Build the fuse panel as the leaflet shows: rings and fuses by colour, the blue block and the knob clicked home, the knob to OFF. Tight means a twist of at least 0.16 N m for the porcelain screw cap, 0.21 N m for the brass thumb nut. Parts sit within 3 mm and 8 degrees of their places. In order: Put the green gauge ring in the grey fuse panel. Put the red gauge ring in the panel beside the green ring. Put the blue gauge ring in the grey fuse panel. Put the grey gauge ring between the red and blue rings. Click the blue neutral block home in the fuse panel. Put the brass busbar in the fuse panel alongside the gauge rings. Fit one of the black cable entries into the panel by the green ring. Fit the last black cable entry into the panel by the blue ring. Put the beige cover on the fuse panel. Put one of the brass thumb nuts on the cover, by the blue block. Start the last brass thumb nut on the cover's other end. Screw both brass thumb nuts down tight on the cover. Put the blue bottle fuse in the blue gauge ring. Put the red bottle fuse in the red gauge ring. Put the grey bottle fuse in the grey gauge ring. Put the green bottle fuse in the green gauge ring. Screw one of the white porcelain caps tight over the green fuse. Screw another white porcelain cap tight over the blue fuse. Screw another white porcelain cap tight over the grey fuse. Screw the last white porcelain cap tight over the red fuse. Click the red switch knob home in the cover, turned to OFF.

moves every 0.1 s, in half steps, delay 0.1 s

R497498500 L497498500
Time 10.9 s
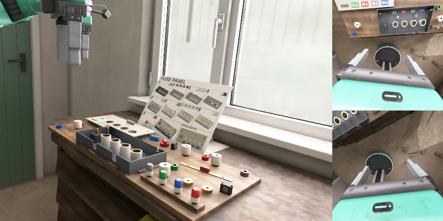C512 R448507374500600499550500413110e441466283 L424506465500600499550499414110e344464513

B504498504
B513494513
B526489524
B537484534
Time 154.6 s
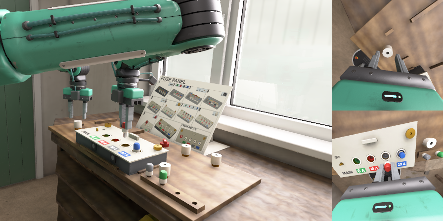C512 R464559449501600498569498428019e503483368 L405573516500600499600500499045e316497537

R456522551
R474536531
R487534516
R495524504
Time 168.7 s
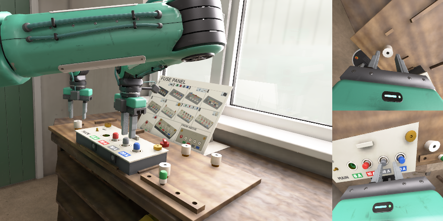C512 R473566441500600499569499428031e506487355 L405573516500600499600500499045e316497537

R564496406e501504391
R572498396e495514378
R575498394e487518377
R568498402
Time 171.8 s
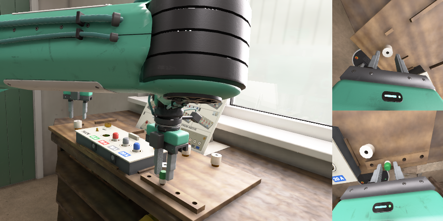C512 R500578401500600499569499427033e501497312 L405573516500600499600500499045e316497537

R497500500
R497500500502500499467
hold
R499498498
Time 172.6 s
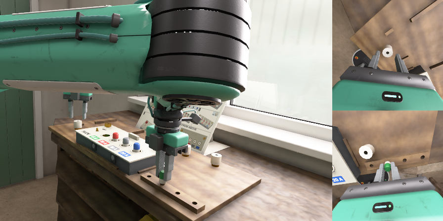C512 R500579401501600499569499428019e501497312 L405573516500600499600500499045e316497537

hold
R499488498
R497472500
R492446507
R486424515
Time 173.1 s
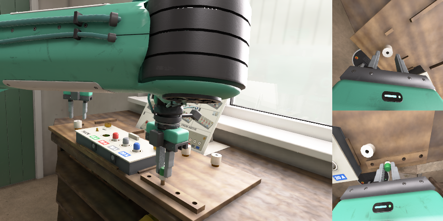C512 R500573401501600500569499427019e501495311 L405573516500600499600500499045e316497537

R475420527
R463430543e511464546
R448458563e517462575
R437482578e520466597
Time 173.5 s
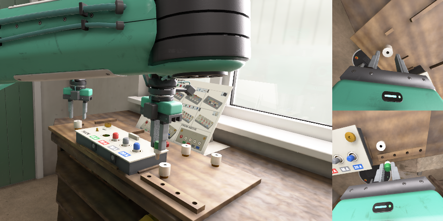C512 R492559411501600499569499427019e503488320 L405573516500600499600500499045e316497537

R428496588498500501500
R423500595
R420500598
R420498598e497486629
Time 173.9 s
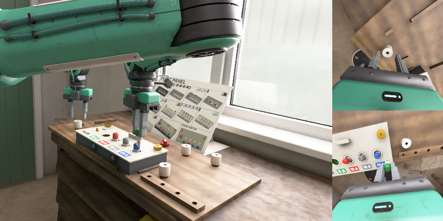C512 R476559431501600498569498427019e506484346 L405573516500600499600500499045e316497537

R420500598e487484630
R420500598e479492629
R425500594e472498621
R431500588e468500610
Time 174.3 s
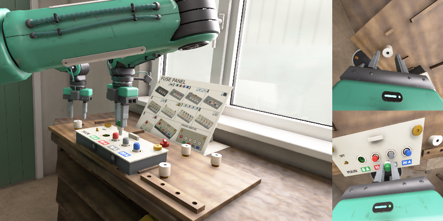C512 R460559453501600498569498427019e501481374 L405573516500600499600500499045e316497537

R440502575e469504590
R450508559e472510574
R466522540e480518554
R481536524e489522536
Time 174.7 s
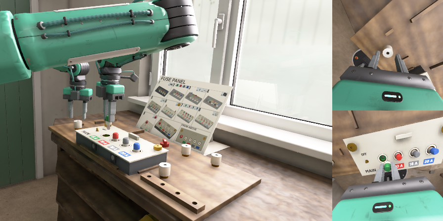C512 R449562467501600498569498427019e495482391 L405573516500600499600500499045e316497537

R491534511501500502500
R496522501
R500510497
R500502497
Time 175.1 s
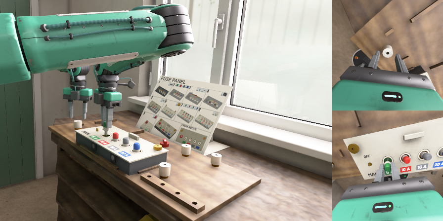C512 R447567469501600499569499427019e495485394 L405573516500600499600500499045e316497537

R500498497
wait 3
R502498496
hold
R502498496
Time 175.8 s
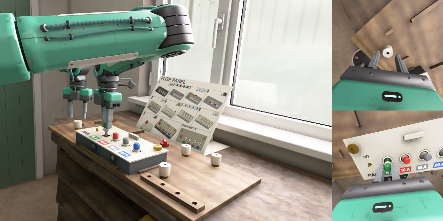C512 R448567468501600499569499427019e495485393 L405573516500600499600500499045e316497537

hold
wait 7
L502498496
hold
hold
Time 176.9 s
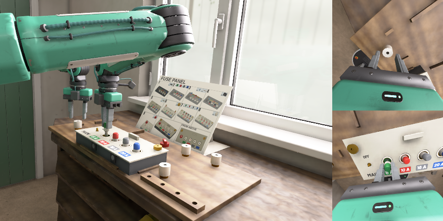C512 R448567468501600499569499427019e495485393 L405573516500600499600500499045e316497537

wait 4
R497502497 L499510498
R497506497 L497524500
R499508498 L497530500
R500510500 L500528500502500499500
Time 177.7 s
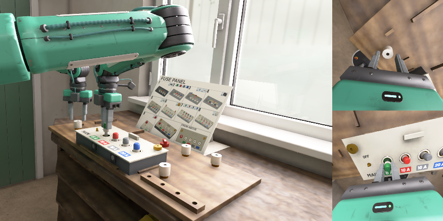C512 R448568468501600499569499427019e495486394 L405576516500600499600500499045e316499537

R500512497 L500520497
R500512497 L500510497500500500460
R500510497 L500504497500500500460
R499510498 L500500497500500500465
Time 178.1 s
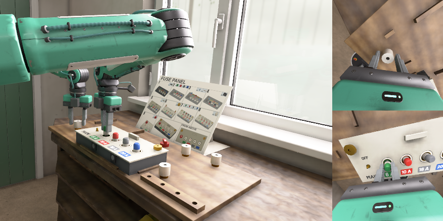C512 R448571468501600499569499427019e495488394 L405580517500600499600500499032e317500537

R499510498
R499506498
R500502497
hold
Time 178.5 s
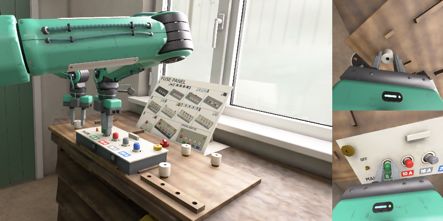C512 R448573468501600499569499427019e495489395 L405580517500600499600500499032e317500537

hold
R500500497500500500511
hold
hold
hold
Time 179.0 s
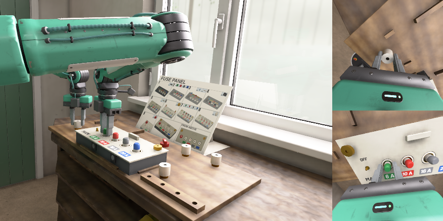C512 R448573468501600499569499427030e495489394 L405580517500600499600500499032e317500537

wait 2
R500480497 L500490494
R503464497 L502474493500494500500
R509462495 L510446487502484499500
R521468490 L519422479500472500500
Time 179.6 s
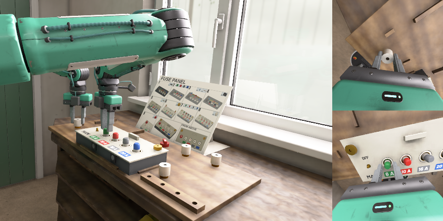C512 R448568468501600499569499428030e495486393 L406575515501600499600499505032e317498537

R544482486 L531416465501452502500e534458497
R567494482500500500515e519498460 L543424452501436502500e553456494
R593498476e522502446 L553450439500420500500e569468494
R610496471e527506437 L559476431500408500500e583480489
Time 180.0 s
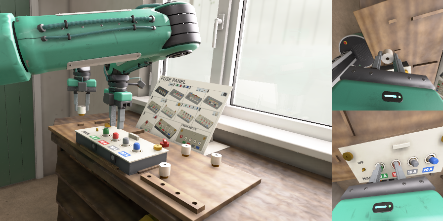C512 R462566465501600499569499427045e499485384 L414560506500600499587500549032e327490536

R620496468e526510432 L562492428500400500500e589484487
R629498466502500499500e522512434 L565496425500396500500e595486482
R632498466e517514440 L564498424502396499500e594488477
R632498466e514514449 L564496424502396499500e592486471
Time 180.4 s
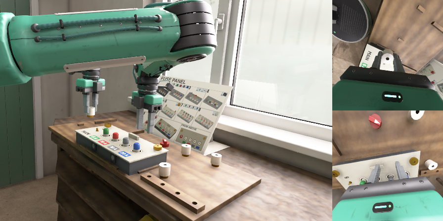C512 R490565458500600499569499428045e504488369 L428559490500600500529500596032e347486532

R630496467 L562496428500398497500e588486467
R627496467 L559498431499402498500e587490463
R627496467 L552498437500412500500e575490465
R624498470 L542498448500426500500e564494467
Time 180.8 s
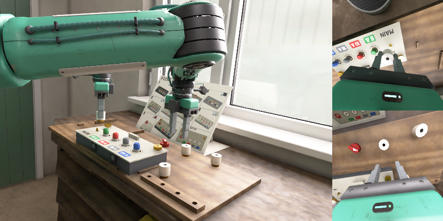C512 R519565450500600499569499428045e506490360 L441559475500600500458500591032e365483524

R613498472 L531498463499446498500e543492473
R595502476 L520500475499462498500e531498481
R571516484 L510502487502478499500
R549532490 L502508493502490499500
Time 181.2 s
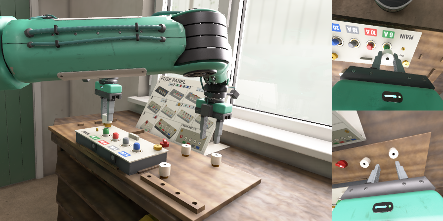C512 R540567444500600499569499427045e507494359 L447559468500600500432501574032e372481520

R527534495
R510524499
R500508500 L497498500
hold
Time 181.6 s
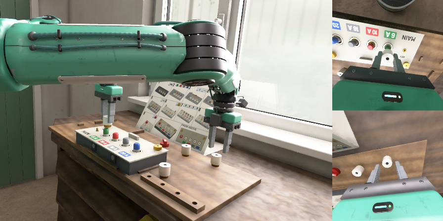C512 R545573444500600499569499428045e507497361 L447560468501600500431501573032e372482520

R497498500
hold
R497498500
hold
R494496500
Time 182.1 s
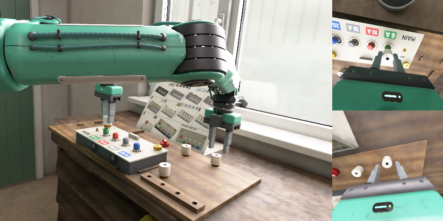C512 R545573444501600499569499428045e507497361 L447560468501600500431501573032e372482520

R494496502 L496498501
hold
hold
hold
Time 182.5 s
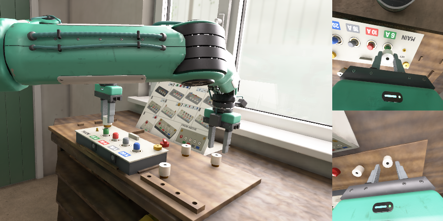C512 R544572444501600499569499428045e507497361 L447560468501600500431501573032e372482520

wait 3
R496506498 L496502498
R496516498 L495508497
R496524498 L495512497
R497526500 L496512498
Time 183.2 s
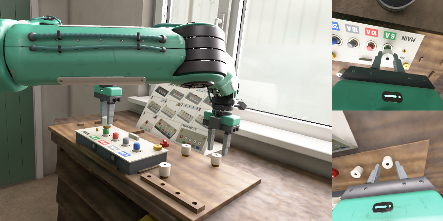C512 R544576444501600499569499428045e507499361 L447562468501600500431501573032e372483520

R497526500 L496512498
R497522500 L497514500
R497512500 L497516500
R497504500500500500460 L497516500
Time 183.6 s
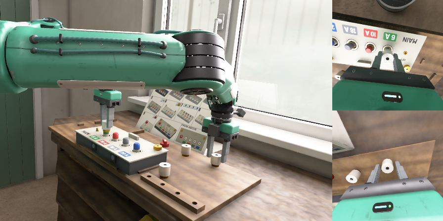C512 R544581444501600499569499428045e507501362 L447566468501600500431501573032e373485520

R497500500500500500460 L497516500
R497498500502500499463 L497514500
L497508500
L497504500
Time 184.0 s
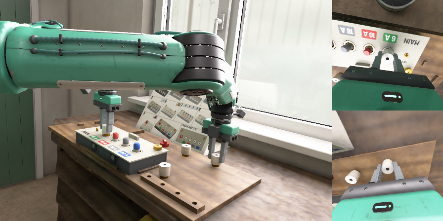C512 R544581444501600499569499428032e507501361 L447569468500600500431501573032e374486520

hold
hold
L497500500500528500500
L497500500500560500500
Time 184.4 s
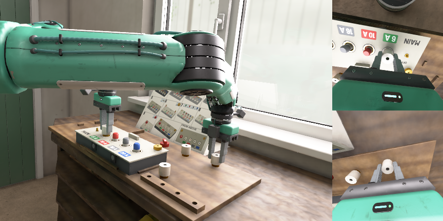C512 R544581444501600499569499428032e507501361 L447569468501600500437501578032e374487520

L497500500500586500500
L497500500500602500500
L497500500500610500500
L499500498500612500500e501512502
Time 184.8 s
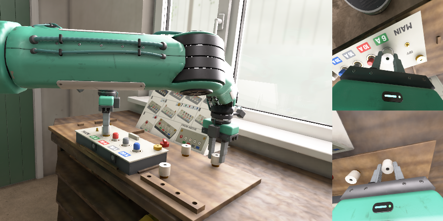C512 R544581444501600499569499428032e507501361 L447569468501600500505500600032e373490521

L499500498500612500500
L499500498500614500500
L499500498500614500500
L499500498500612500500
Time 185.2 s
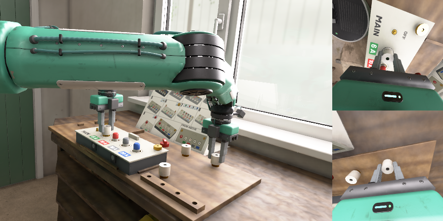C512 R544581444501600499569499428032e507501361 L447569468501600499579500562032e373492522

L497500497500612500500e504510499
L497500497500612500500
L497500497500612500500
L496500498500612500500
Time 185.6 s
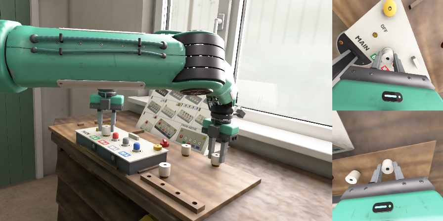C512 R544581444501600499569499428032e507501361 L447569468500600499598499482032e373494522

L496500498500614500500
L496500498500614500500e502504499
L496500498500612500500
L496500498500612500500
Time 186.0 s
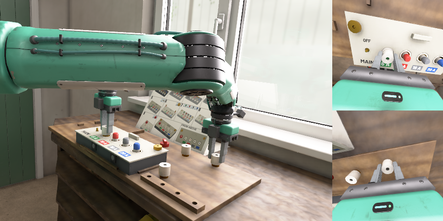C512 R544581444501600500569499428032e507501361 L447570468500600499551499414032e373496522

L496500498500612500500
L496500498500610500500
L494500500500594500500
L494498500500572500500e500500500
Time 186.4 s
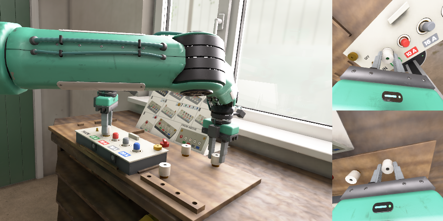C512 R544581444501600499569499428032e507501361 L447570468500600499475500403032e373498523

L494498500500540500500
L494498500500514500500
hold
hold
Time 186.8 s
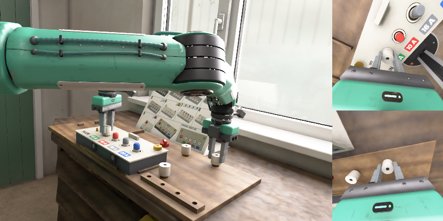C512 R544581444501600499569499428032e507501361 L447570468500600500458500409032e373497523

L494498500500482500510
L494498500500460500507
L494498500500428500500
L497498500500398500500
